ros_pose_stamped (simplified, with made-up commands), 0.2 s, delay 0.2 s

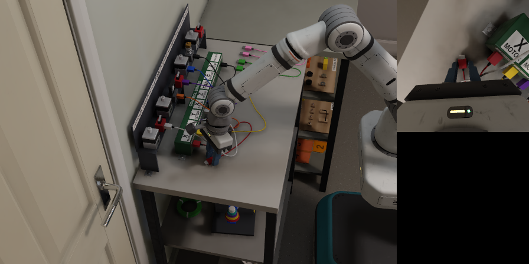R 632 186 15, 14 11 -98, 61 -79 0, 26. Base. Camera 438 1260 1314, 14 -66 -73, -99 -15 -6
pose: {position: {x: 0.6315, y: 0.1858, z: 0.0154}, orientation: {x: -0.944, y: -0.319, z: -0.082, w: 0.029}}
gripper: {position: 0.0256}
base: {forward: 0.0000, left: 0.0000, turn_left: 0.000}

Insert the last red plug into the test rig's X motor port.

pose: {position: {x: 0.6316, y: 0.1857, z: 0.0153}, orientation: {x: -0.944, y: -0.319, z: -0.082, w: 0.029}}
gripper: {position: 0.0018}
